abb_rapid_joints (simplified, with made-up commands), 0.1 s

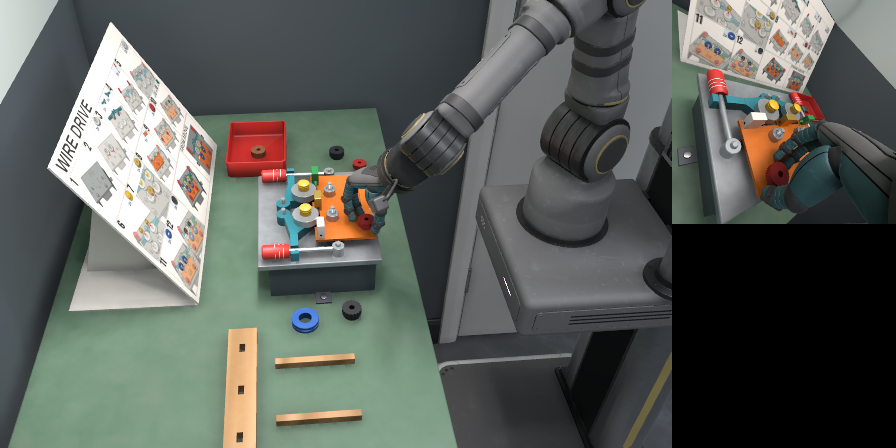R joints -27 1 2 124 -44 60 111, 401 72 925, 0 0 -100, 55 -84 0, 29, tips 12 18 104, 21 60 105, 5 59 104. Torso joints 484. Base. Camera 507 832 1583, -6 -75 -66, -100 8 0
MoveAbsJ [-27.2,1.2,1.9,124.2,-43.7,60.0,110.5], v10, fine, tool0;
g_MoveTo 28.9;
Set_thumb [11.8,17.8,104.1];
Set_index [20.7,59.7,105.4];
Set_middle [4.5,59.0,104.4];
Set_torso [483.6];
Set_base [0.0,0.0,0.0];

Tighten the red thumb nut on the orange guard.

MoveAbsJ [-25.9,-11.9,-4.6,137.6,-46.3,32.2,73.5], v600, fine, tool0;
g_MoveTo 29.3;
Set_thumb [12.0,17.5,104.1];
Set_index [19.8,60.4,105.4];
Set_middle [5.1,60.0,104.9];
Set_base [-0.1,0.1,0.0];
